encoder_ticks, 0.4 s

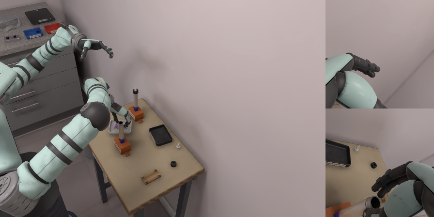R joints 124 20 -105 82 129 -109 169, 518 8 997, 0 0 -100, 60 -80 0, 26, tips 12 20 104, 20 59 105, 6 59 105. L joints 69 59 -16 108 -83 51 -119, 471 75 1317, -31 -95 -4, -95 31 -3, 81, tips 13 10 103, 18 -89 104, 3 -89 105. Torso joints 226. Base. Camera 173 -765 1905, 42 58 -70, 84 -55 5
3463,2281,850,2979,3518,808,3970,26,12,20,104,20,59,105,6,59,105,2837,2721,1863,3276,1105,2632,696,81,13,10,103,18,-89,104,3,-89,105,226,0,0,2048

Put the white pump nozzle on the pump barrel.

3448,2403,887,2998,3399,874,3821,26,12,20,104,20,59,105,6,58,105,2837,2719,1861,3275,1105,2632,696,81,13,10,103,18,-89,104,3,-89,105,225,0,0,2048
